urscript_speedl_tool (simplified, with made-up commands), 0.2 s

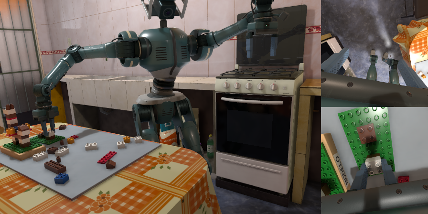R -575 357 1117, 0 100 0, 49 0 87, 30. L 403 38 972, 0 100 0, -93 0 -37, 110. Base. Camera 411, -1 23 97, 100 6 0

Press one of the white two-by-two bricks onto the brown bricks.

right: speedl(in_tool([-0.005, 0.001, -0.017, 0.01, 0.01, 0.00]), a=5)
right: rq_move(150)
left: speedl(in_tool([0.000, 0.000, 0.000, 0.00, 0.00, 0.00]), a=5)
left: rq_move(0)
set_base([0.000, 0.000, 0.00])
